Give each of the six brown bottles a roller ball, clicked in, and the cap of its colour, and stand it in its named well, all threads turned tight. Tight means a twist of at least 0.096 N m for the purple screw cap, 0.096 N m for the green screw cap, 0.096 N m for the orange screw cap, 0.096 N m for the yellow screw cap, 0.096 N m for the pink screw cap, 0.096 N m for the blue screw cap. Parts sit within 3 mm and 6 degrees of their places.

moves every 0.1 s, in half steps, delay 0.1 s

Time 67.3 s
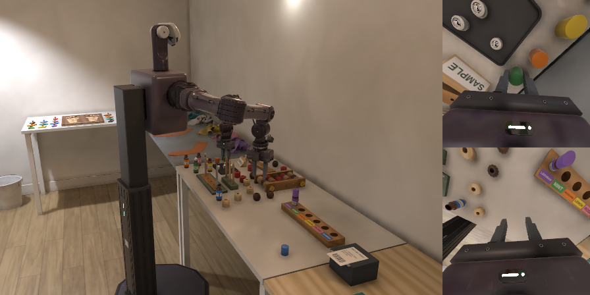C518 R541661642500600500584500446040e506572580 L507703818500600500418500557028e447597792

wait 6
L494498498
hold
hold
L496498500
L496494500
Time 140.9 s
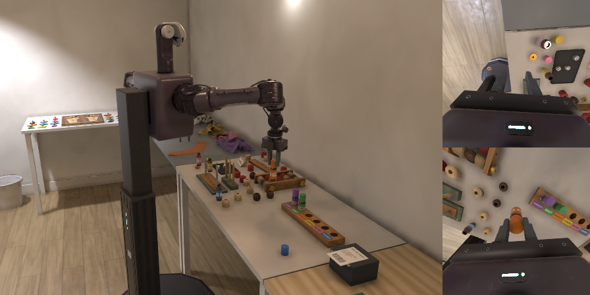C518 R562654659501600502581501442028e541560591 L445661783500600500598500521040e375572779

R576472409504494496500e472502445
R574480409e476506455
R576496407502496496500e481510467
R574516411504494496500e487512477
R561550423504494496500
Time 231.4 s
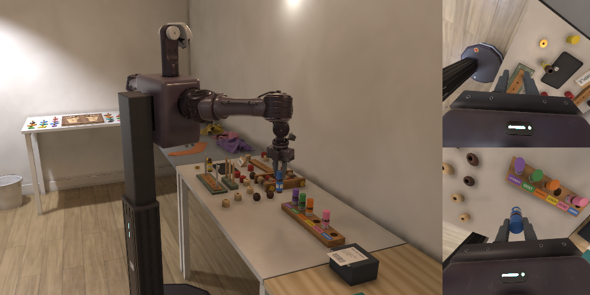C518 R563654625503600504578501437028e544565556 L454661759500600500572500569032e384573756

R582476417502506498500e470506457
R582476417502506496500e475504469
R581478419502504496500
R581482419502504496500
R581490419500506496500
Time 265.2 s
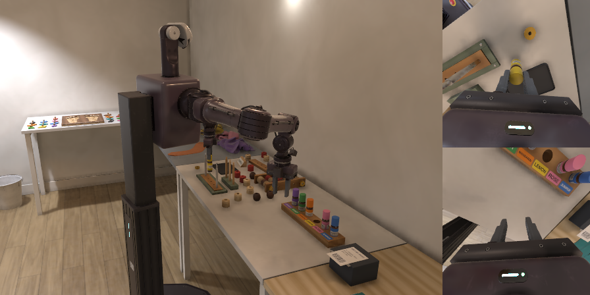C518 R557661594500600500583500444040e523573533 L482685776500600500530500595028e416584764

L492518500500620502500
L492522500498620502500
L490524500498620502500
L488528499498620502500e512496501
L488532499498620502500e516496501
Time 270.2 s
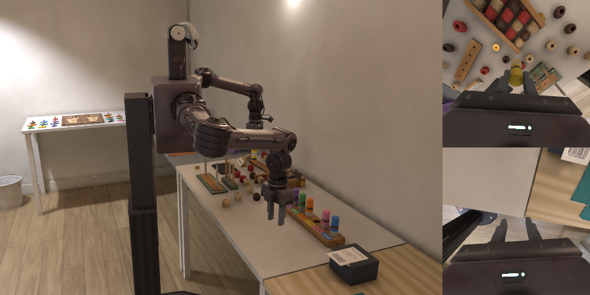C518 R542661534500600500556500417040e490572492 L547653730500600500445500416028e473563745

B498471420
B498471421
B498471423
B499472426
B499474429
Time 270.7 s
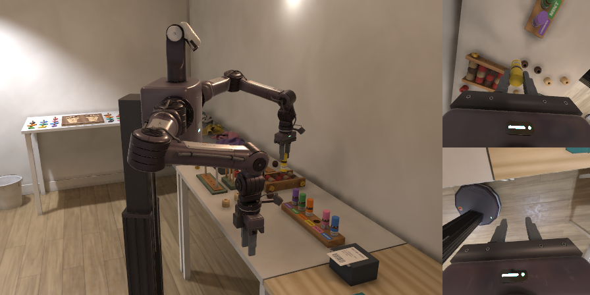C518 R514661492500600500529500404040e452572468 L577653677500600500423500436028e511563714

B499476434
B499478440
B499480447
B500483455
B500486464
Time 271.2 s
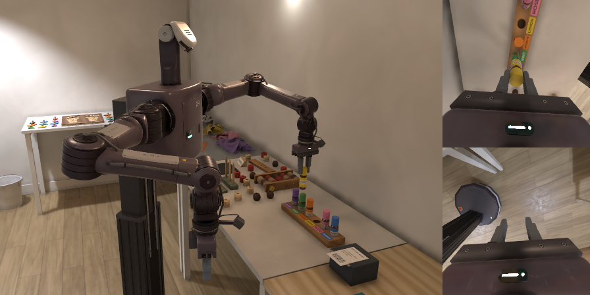C518 R485661466500600500506500400040e417572457 L589653631500600500410500456028e534563681

B500490472
B500493481
B500497491
hold
hold
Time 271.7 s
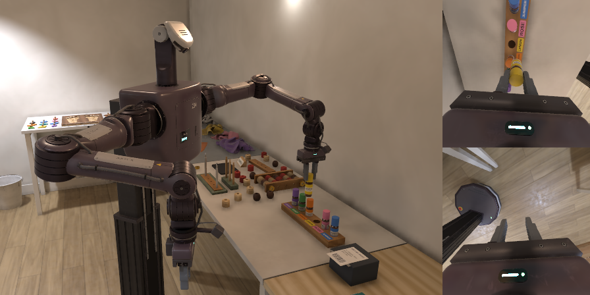C518 R474661459500600500498500400040e403572455 L590653616500600500407500463028e541563667

hold
hold
hold
L517496485502482500500
L535498473504460502500e535486439
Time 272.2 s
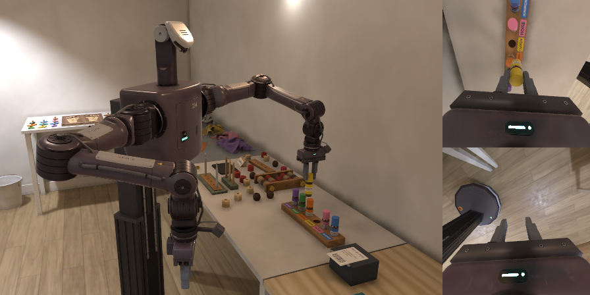C518 R474661459500600500499500400040e403572455 L591653616500600500408500461028e541563668

L547528466508440506500e546500414
L550560464508424506500e548530398
L531578473508416508500
L510576488506416508500
L498562500504426508500
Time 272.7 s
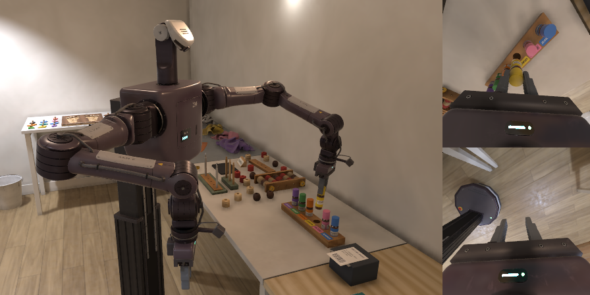C518 R474661459500600500498500400040e403571455 L602666607491600504451499413028e551568646

L494542502502440506500
L494520502502464502500
L496506502
hold
L498498502
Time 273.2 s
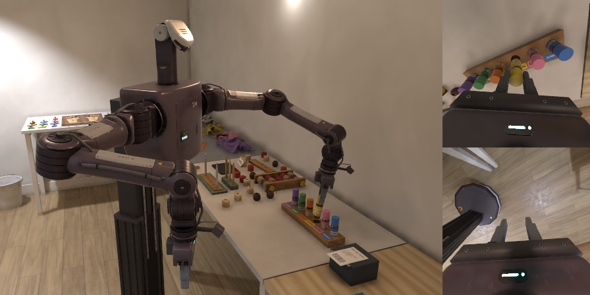C518 R474661459500600500499500400040e403572455 L601674607487599502486500401028e552576641

hold
hold
L498498504
L498496506
hold
L496498502
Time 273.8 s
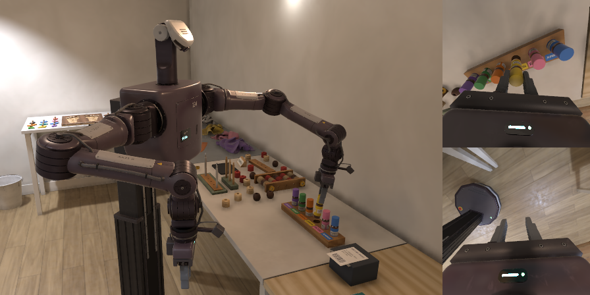C518 R474661459500600500499500400040e403572455 L602674608487599502486500401028e552576641

hold
hold
L498514502
L496526502498500502500
L498522502
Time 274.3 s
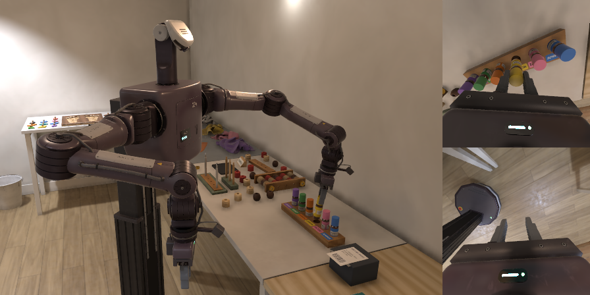C518 R474661459500600500499500400040e403572455 L601676608486599502485500401028e552576641

L502512500500500500500
L502506500
L502502500500500498500
L498504504500500496500
L494506504498500492500
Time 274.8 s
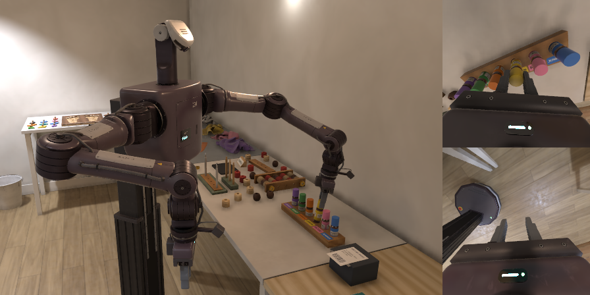C518 R474661459500600500499500400040e403572455 L602679607486599502486500401028e552579638

hold
L498500502
hold
hold
hold
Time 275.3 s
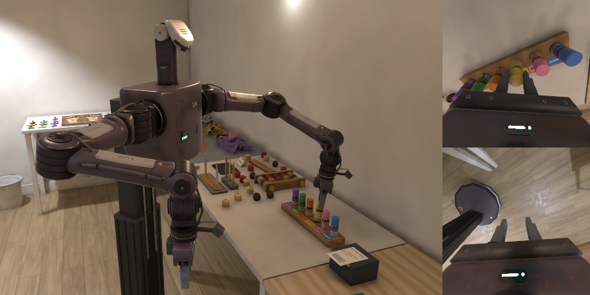C518 R474661459500600500499500400040e403572455 L602681608489599501486500401028e552579642

hold
L496498500
hold
hold
L498498500
hold
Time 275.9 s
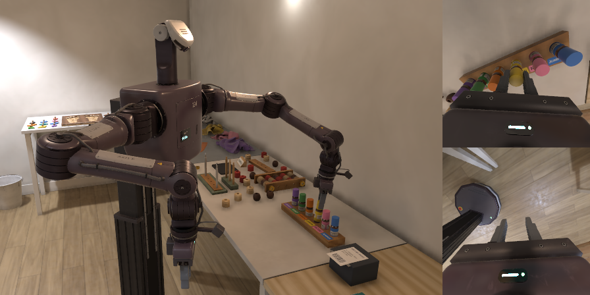C518 R474661459500600500499500400040e403572455 L602681608489599501486500401028e552579642

hold
L492504502498500492500
L486510501497500484500
L486514501497500484500
L488514501496500490500
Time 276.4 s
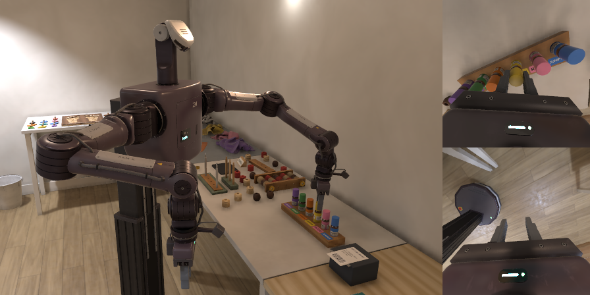C518 R474661459500600500499500400040e403572455 L600682608497600501485500401028e550579647

L492518502
L492522502500508502500
L490520502500550504500
L486524503500594502500
L486524503500616504500e509488480
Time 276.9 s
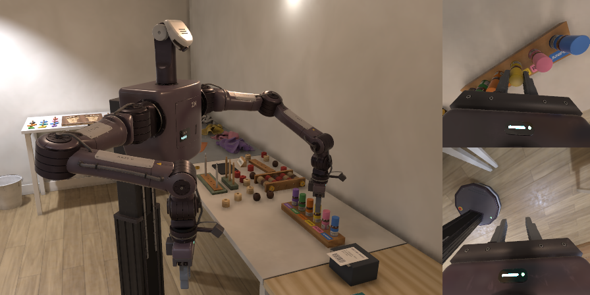C518 R474661459500600500498500400040e404571455 L599685608501600500462500408028e550579650

L486526505500622506500e509482476
L488526505500622506500e507492480
L488524503502612506500e505504482
L492518504500572504500e504508490
L496512502498528504513
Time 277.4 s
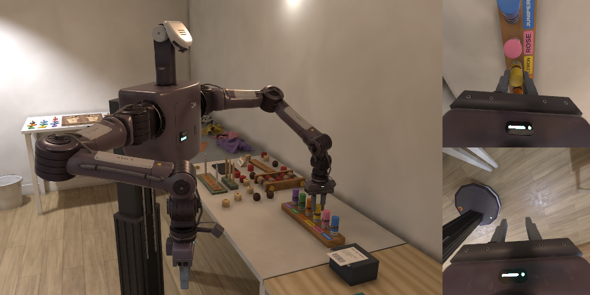C518 R474661459500600500499500400040e404572455 L599685608501600500401501486028e551574647

L496510502
hold
L496510502
hold
hold
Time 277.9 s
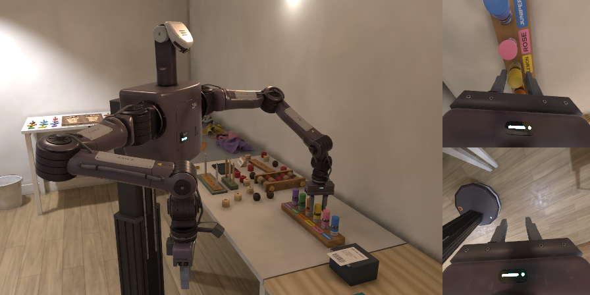C518 R474661459500600500498500400040e403573455 L599686607500600500400500492041e551574647

L498496502
hold
hold
hold
hold
hold
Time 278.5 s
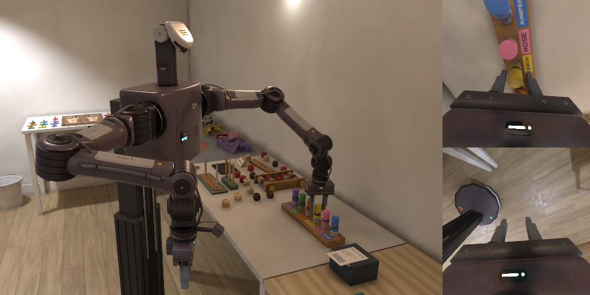C518 R474661459500600500498500400040e403572455 L599686608500600499400500492041e551574647

L498476502
L494452502500500500529
L484428499
L468414497
L450412494
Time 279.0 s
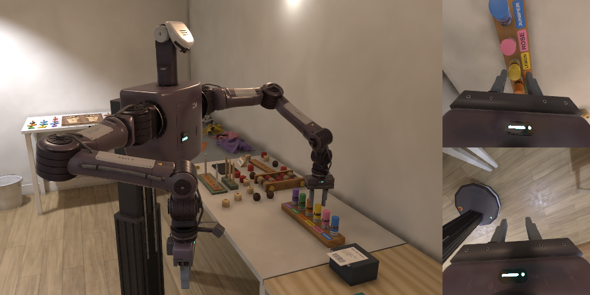C518 R474661459500600500499500400040e403572455 L598677607500600499400500492041e550569651

L434426491
L436454489
L446478492
L470494497
L490498500500500500500
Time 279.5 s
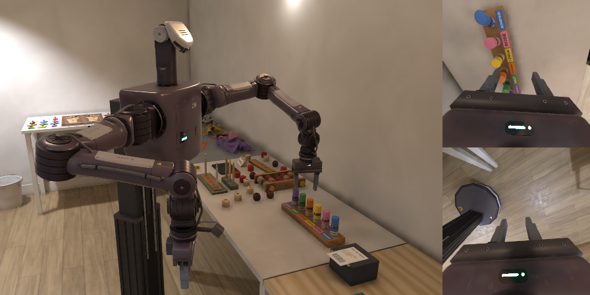C518 R474661459500600500499500400040e403573455 L583661605500600499400500492070e544563662

hold
hold
hold
hold
hold
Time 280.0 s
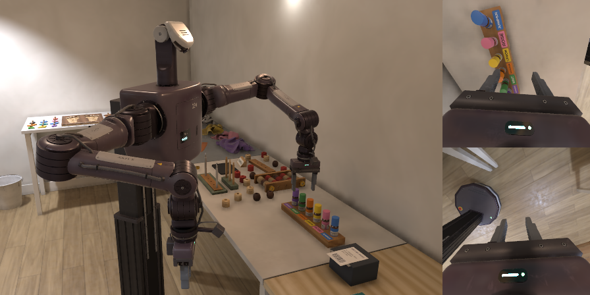C518 R474661459500600500499500400040e403572455 L582660605500600499400500492070e544562662

hold
hold
hold
hold
hold
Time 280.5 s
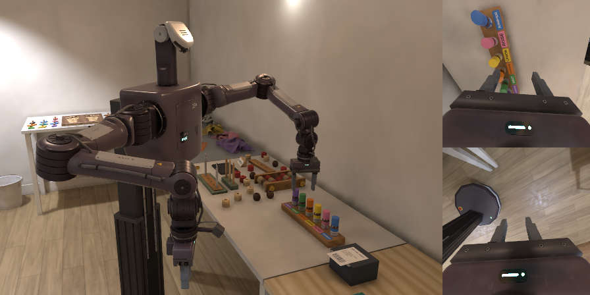C518 R474661459500600500499500400040e403572455 L582660605500600499400500492070e544562662

done
